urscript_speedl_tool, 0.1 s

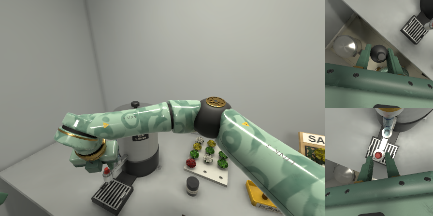R -190 344 313, -7 92 39, 98 0 17, 28. L -372 284 171, -4 90 43, 100 0 10, 35. Base. Head -20 23. Camera 1269, 0 39 92, 100 0 0

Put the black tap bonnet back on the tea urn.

speedl(in_tool([-0.127, 0.123, -0.143, 0.02, -0.03, 0.00]), a=5) # right
rq_move(191) # right
speedl(in_tool([0.099, 0.213, 0.086, 0.09, 0.03, -0.12]), a=5) # left
rq_move(200) # left
set_base([0.000, 0.000, 0.00])
set_head([0.00, 0.00])
